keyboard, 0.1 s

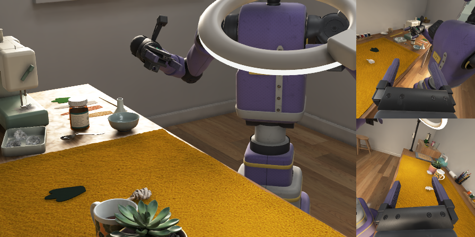R -36 337 1420, 44 7 -89, -79 -43 -43, 68. L 295 281 1270, -86 7 50, 50 -5 86, 68. Camera 596, -1 33 94, 100 2 0

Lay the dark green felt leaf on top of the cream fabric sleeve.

R> x39
